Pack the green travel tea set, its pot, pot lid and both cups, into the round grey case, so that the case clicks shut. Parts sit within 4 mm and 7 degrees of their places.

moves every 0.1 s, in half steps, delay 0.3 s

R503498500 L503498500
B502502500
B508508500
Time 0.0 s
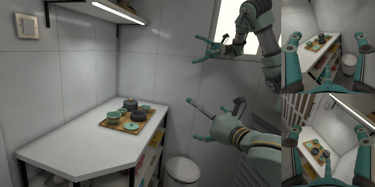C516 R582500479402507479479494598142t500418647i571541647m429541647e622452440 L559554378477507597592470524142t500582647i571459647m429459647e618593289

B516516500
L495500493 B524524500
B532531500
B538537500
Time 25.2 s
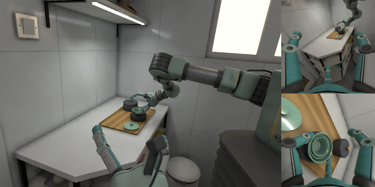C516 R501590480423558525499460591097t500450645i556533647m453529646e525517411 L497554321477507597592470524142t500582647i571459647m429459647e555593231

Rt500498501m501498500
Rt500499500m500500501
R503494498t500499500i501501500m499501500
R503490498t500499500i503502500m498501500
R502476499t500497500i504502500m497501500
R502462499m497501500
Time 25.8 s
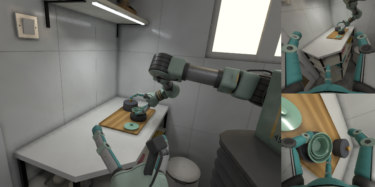C516 R501590480423558525499460591100t500448646i556533647m452530646e525517411 L497554321477507597592470524142t500582647i571459647m429459647e555593231

R502456499i499500500
R503460498i497498500
R502472499t500494500i495497500m499500500
Rt500494501i495497500m499499500
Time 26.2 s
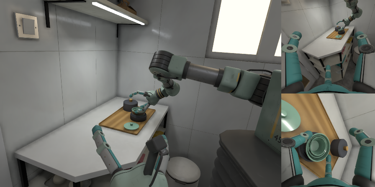C516 R501586480423558525499460591106t500446646i559535647m449532646e525515411 L497554321477507597592470524142t500582647i571459647m429459647e555593231

Ri496497500
hold
hold
R499484471500494500500t500508500i494496500m508495500
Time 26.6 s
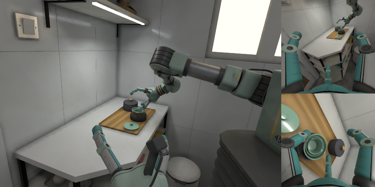C516 R501582480423558525499460591106t500440646i554531647m448531646e525511410 L497554321477507597592470524142t500582647i571459647m429459647e555593231

R495472445500490497500t500512500i490494500m511493500
R490460416499486496500i490494500m511493500
R488456403500484493500t500506500i490494500m511494500
R488456396498482494500t500503500i490494500m510494500
R488468396498482494500t500504500i489494500m510494500e498456425
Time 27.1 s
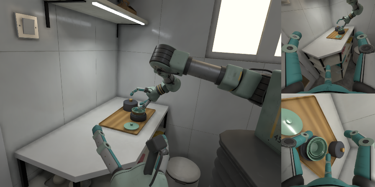C516 R501580474422559522495460591088t500448647i546526647m455526646e525509407 L497554321477507597592470524142t500582647i571459647m429459647e555593231

R491504411499484496500t500511500i489494500m510494500
R493546431499488496500t500512500i489494500m510494500
R497576461499492498500t500512500i489494500m510494500
R500586483t500512500i490494500m509495500
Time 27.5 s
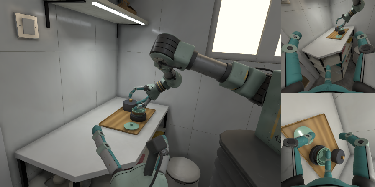C516 R498573457423562514484460591066t500454647i534520647m467519646e524500394 L497554320477507597592470524142t500582647i571459647m429459647e555593231

R500572497t500512500i495497500m504498500
R504556502t500503500i498499499
R503530500t500507497i488493495m512493495
Rt500504500i498499500m502499500
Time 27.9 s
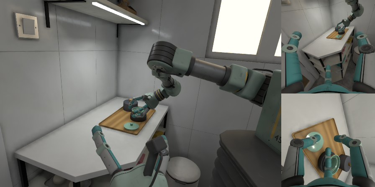C516 R497586450423563510480461590038t500470647i522513647m478513647e521507390 L497554320477507597592469524142t500582647i571459647m429459647e555593231

R502500499t500509497i491495496m509495496
Rt500517493i482490489m517490490
Rt500499501i504502502m496502502
hold
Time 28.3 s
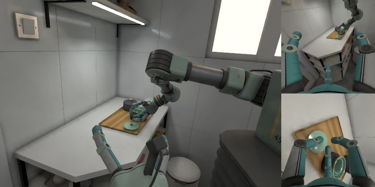C516 R497592450423563510480461590023t500478646i516509645m484509645e520514392 L497554321477507597592470524142t500582647i571459647m429459647e555593231

hold
R496512501
R491526501
R488538501i501501500
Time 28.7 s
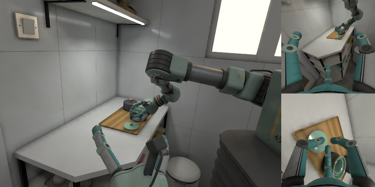C516 R497592450423563510480461590025t500479646i518510646m482510646e520514392 L497554320477507597592470524142t500582647i571459647m429459647e555593231

R490536503
R494530502
R498524501e499520506
R500514500
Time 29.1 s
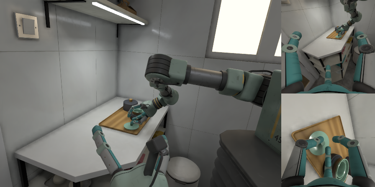C516 R495596450423563510480461590028t500478646i519511647m481511647e520517392 L497554320477507597592470524142t500582647i571459647m429459647e555593231

hold
hold
hold
Rt500509500m508496500
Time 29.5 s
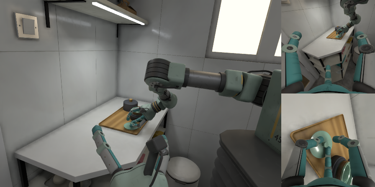C516 R495601450423563510480461590029t500478646i520511647m481511647e519521393 L497554321477507597592470524142t500582647i571459647m429459647e555593231

hold
Rt500507500
Rt500505500m508495499
Rt500507499m510492497
Rt500508497m512490494
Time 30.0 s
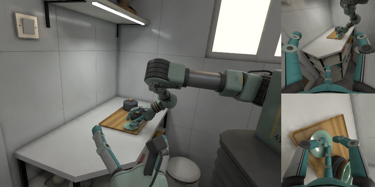C516 R494601450423563510480461590022t500484647i520511647m485510648e519521393 L497554321477507597592470524142t500582647i571459647m429459647e555593231

Rt500510496m513488492
Rt500510494m511487492
Rt500511493m509486493
hold
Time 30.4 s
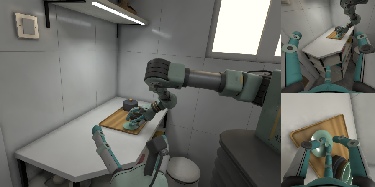C516 R494601450423563510480461590020t500485648i520511647m487510649e519521393 L497554321477507597592470524142t500582647i571459647m429459647e555593231

hold
hold
R502476499
R503452500
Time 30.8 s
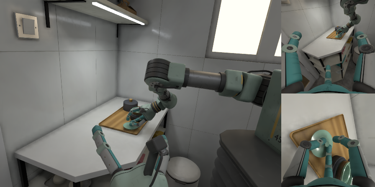C516 R494601450423563510480461590019t500486646i520511647m487510649e519521393 L497554321477507597592470524142t500582647i571459647m429459647e555593231

R504418502
R507402510500502500500
R513404532499506498500
R523424560499512498500
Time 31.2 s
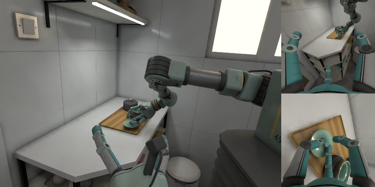C516 R494596451423563510480461590019t500486646i520511647m487510649e520519392 L497554321477507597592470524142t500582647i571459647m429459647e555593231

R531456586497518500500e516474554
R535484598497520500500
R535502598497520500500
R532506590497518500500
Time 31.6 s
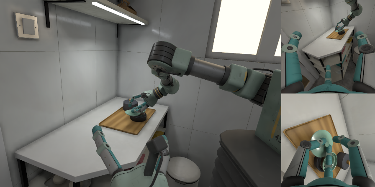C516 R497582457424564513484462591019t500486646i520511647m487510649e522507393 L497554320477507597592470524142t500582647i571459647m429459647e555593231

R526506572497514500500
R521502554498512501500
R514500530
hold
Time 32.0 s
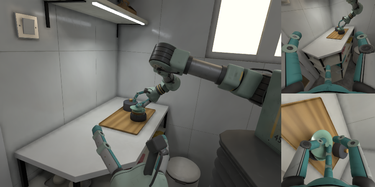C516 R502582474426564520494464593019t500486646i520511647m487510649e524507404 L497554321477507597592470524142t500582647i571459647m429459647e555593231

hold
R502496499502500499500
hold
hold
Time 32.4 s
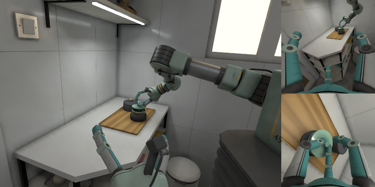C516 R504582479427564523498464593019t500486646i520511647m487510649e525509410 L497554321477507597592470524142t500582647i571459647m429459647e555593231

R502508499503496498500
R500518500506494498500
R500524500506494498500
R502522499504496499500
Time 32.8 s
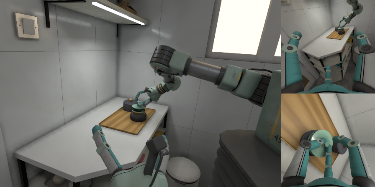C516 R504582479427564523498464593019t500486646i520511647m487510649e525510409 L497554321477507597592470524142t500582647i571459647m429459647e555593231

hold
hold
R502498499
hold
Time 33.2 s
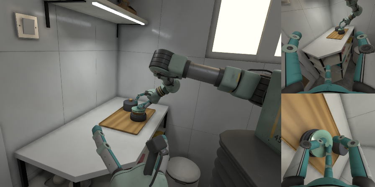C516 R504587480427565523494461592019t500486646i520511647m487510649e525513410 L497554321477507597592470524142t500582647i571459647m429459647e555593231

hold
hold
R502496499t500500501m501497498
R502494499t500500501m500499499
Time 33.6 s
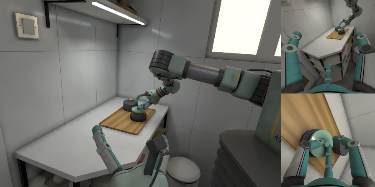C516 R504587479427564523494461592019t500486646i520511647m487510649e525514410 L497554321477507597592470524142t500582647i571459647m429459647e555593231

R502492499t500499500i501500500m499500500
R502490499t500499499i502501500m499500500
R502480499t500497499i504502500m498501500
R502468499t500496499i504503500m497502500
R503460498t500494500m493503499e504472495
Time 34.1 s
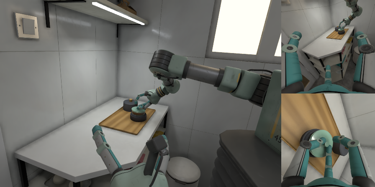C516 R504587479427565523494461592022t500485647i520511647m486511649e525514410 L497554321477507597592470524142t500582647i571459647m429459647e555593231

R503464498i500501500m495501498e505472497
R503474498i497498500
Rm499499499
R502494499t500499500
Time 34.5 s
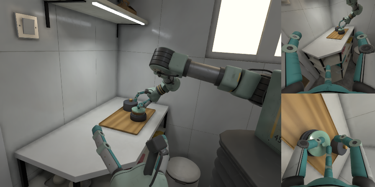C516 R504583480427564523494461592030t500480646i524514647m482513648e525511409 L497554321477507597592470524142t500582647i571459647m429459647e555593231

Rm500499500
hold
R501498504t500497500i502501500m498501500
R491496526500502500500
R484496553500504500500
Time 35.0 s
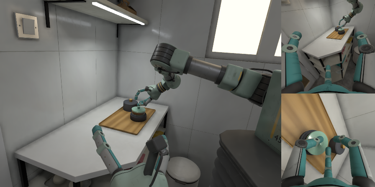C516 R504580479427565523494461592032t500477647i521512647m479512647e526508409 L497554321477507597592470524142t500582647i571459647m429459647e555593231

R473494580500506500500
R468496596500508503500
R463494604500508503500
R465494603500510503500
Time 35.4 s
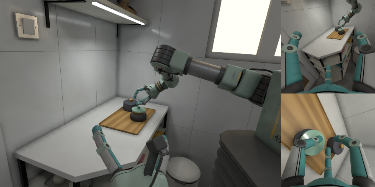C516 R502580485427565524495461592036t500474647i523513647m477513647e526509411 L497554320477507597592470524142t500582647i571459647m429459647e555593231

R468492596501508502500
R470494585502508503500
R475494569502506503500
R483494552
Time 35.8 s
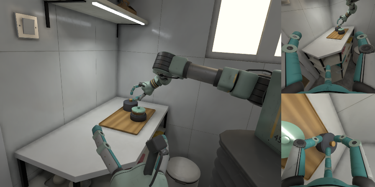C516 R495580503428564526500462592036t500474647i523513647m477513647e529515421 L497554321477507597592470524142t500582647i571459647m429459647e555593231

R491494529501504502500
R498494511
hold
hold
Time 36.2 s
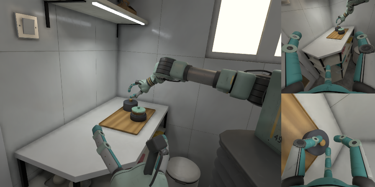C516 R491580515428563529503461592036t500474647i523513647m477513647e534521430 L497554321477507597592470524142t500582647i571459647m429459647e555593231

hold
R497518502
R491536504
R489548505
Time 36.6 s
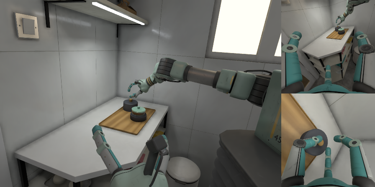C516 R491579516428563530504461592036t500474647i523513647m477513647e535522431 L497554321477507597592470524142t500582647i571459647m429459647e555593231

R490542503
R494526499
R500508497
hold
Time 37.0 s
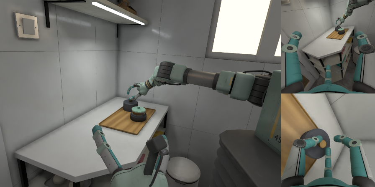C516 R489586517428563530504461592036t500474647i523513647m477513647e535526432 L497554321477507597592470524142t500582647i571459647m429459647e555593231

hold
hold
Rt500507500m506496500
hold
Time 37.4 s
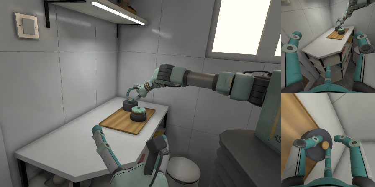C516 R489588517428563530504461592036t500474647i523513647m477513647e535528433 L497554321477507597592470524142t500582647i571459647m429459647e555593231

hold
Rt500504500m507496499
Rt500505499m509495497
Rt500507498m511493496
Rt500508497m511491494
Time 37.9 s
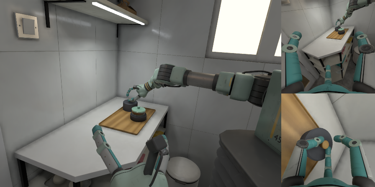C516 R489588517428563530504461592031t500479647i523513647m481511648e535528433 L497554321477507597592470524142t500582647i571459647m429459647e555593231

Rt500509496m511489493
Rm509488493
hold
hold
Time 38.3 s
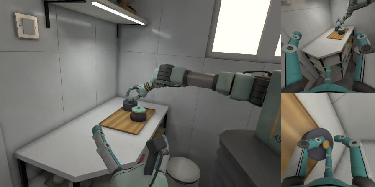C516 R489588517428563530504461592028t500480647i523513647m484512648e535528433 L497554321477507597592470524142t500582647i571459647m429459647e555593231

R503474498
R504450495
R508420480498498501500
R515406462e485422469
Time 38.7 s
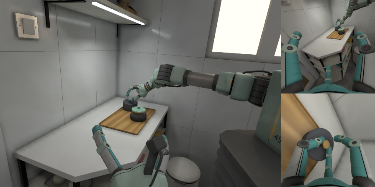C516 R489588517428563530504461592028t500481647i523513647m484512647e535528433 L497554321477507597592470524142t500582647i571459647m429459647e555593231

R527410437497496500500e479414449
R535424419497496500500
R541440405497494500500
R542448400
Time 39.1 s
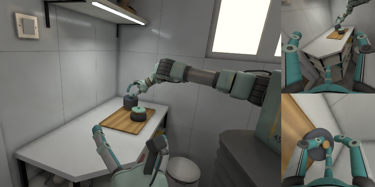C516 R489578514428563529503461592028t500480647i523513647m484512647e534520430 L497554321477507597592470524142t500582647i571459647m429459647e555593231

R544452396497494500500
R544456396497494500500
R541470405497494500500e497442441
R535488419497496500500
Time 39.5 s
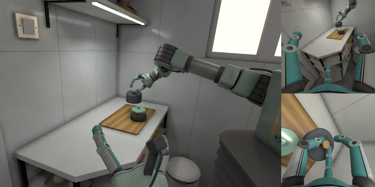C516 R496566497427563526501463593028t500480647i523513647m484512647e529503415 L497554321477507597592470524142t500582647i571459647m429459647e555593231

R525512445
R514528471
R505526489499498498500
hold
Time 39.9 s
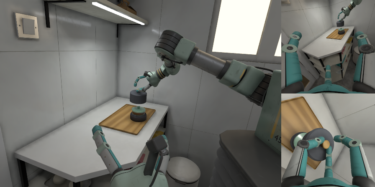C516 R502561483427564524499464593028t500480647i523513647m484512647e529495407 L497554321477507597592470524142t500582647i571459647m429459647e555593231

hold
hold
R503496498
R502500499
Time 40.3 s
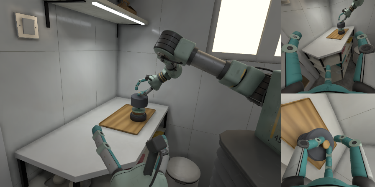C516 R504566480427564523498464593028t500480647i523513647m484512647e528496406 L497554321477507597592470524142t500582647i571459647m429459647e555593231

R503514500496504501500
R501532502491508501500
R503548500491508501500
R503554500
R503552500
